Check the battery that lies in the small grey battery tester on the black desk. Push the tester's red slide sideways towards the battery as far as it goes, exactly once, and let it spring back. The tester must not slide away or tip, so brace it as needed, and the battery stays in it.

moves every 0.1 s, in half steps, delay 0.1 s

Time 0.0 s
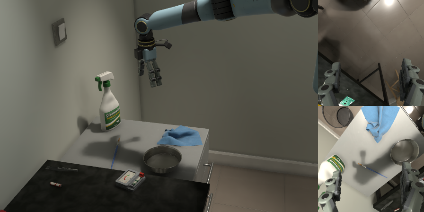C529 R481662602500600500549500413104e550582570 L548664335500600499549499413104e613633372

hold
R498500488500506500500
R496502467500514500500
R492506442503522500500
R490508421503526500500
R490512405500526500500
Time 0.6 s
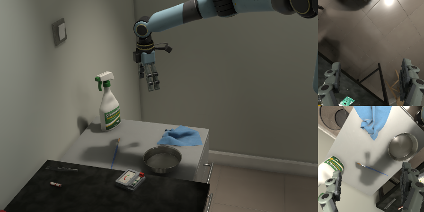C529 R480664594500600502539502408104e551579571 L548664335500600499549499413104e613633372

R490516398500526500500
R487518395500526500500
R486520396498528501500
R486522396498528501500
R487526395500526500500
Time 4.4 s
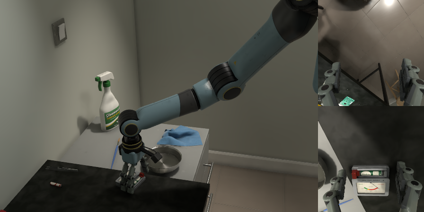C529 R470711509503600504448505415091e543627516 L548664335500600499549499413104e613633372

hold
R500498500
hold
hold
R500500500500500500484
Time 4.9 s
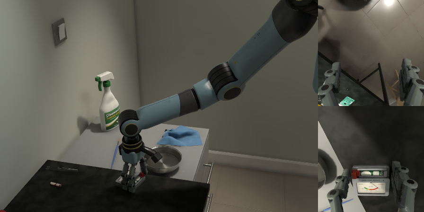C529 R470711509503600504448505415078e543627517 L548664335500600499549499413104e613633372

hold
hold
hold
hold
hold
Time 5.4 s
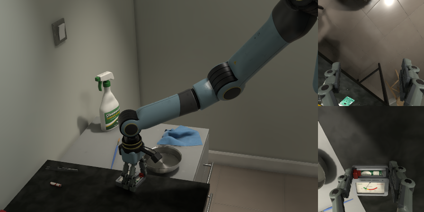C529 R470711509503600504448505415069e543627516 L548664335500600499549499413104e613633372

R503500500500500500490
hold
R500500500500500500523
R500500500
hold
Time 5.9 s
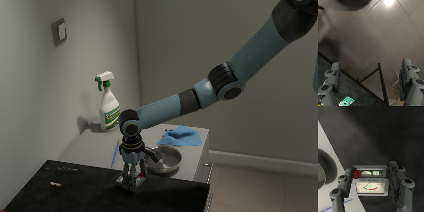C529 R470711509503600504448505415070e543627517 L548664335500600499549499413104e613633372

hold
hold
R500498500
R500492500500500500511
R500478500
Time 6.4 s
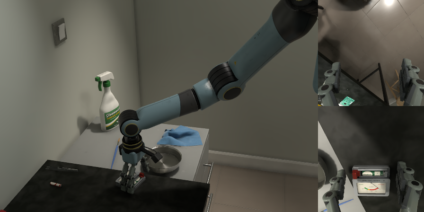C529 R470711509503600504448505415092e543627516 L548664335500600499549499413104e613633372

R500456500
R501434502
R500418500
R500408500
R500414500
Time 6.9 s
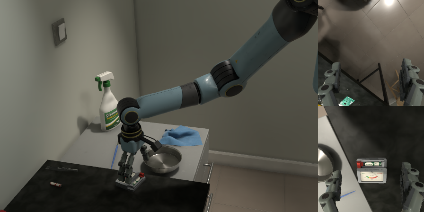C529 R470698509502600504448505414103e546627523 L548664335500600500549499413104e613633372

R501432502
R501458502
R500482500
hold
hold
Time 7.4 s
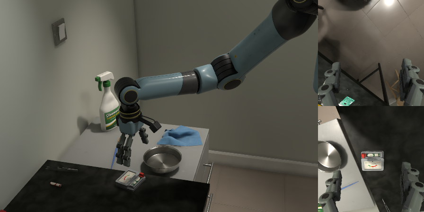C529 R470684509502600504448505414103e546625529 L548664335500600499549499413104e613633372

hold
hold
hold
hold
hold
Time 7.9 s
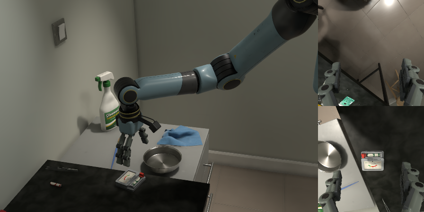C529 R470684509503600504448505414103e545624529 L548664335500600499549499413104e613633372

hold
hold
hold
hold
hold
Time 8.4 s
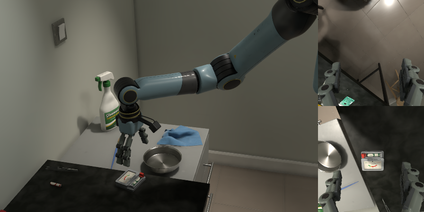C529 R470684509503600504448505414103e545624528 L548664335500600499549499413104e613633372

done
